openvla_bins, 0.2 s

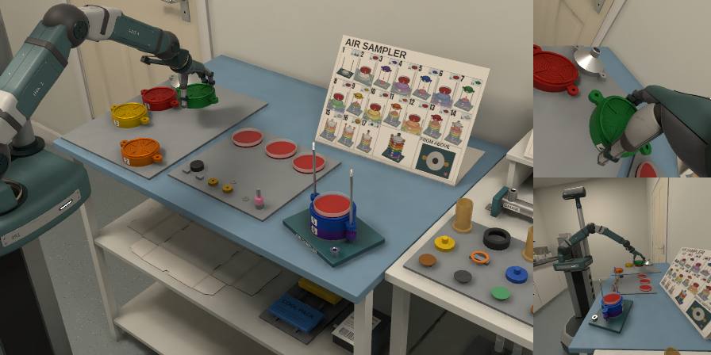R -206 -237 2127, 6 82 56, 53 -51 68, 96, tips 15 -6 125, 22 112 121, 4 111 123. Base. Camera 1085, -6 -83 -56

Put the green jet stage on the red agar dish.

126 119 94 129 132 130 231 128 128 128 128 128 128 128 128 128 128 128 128
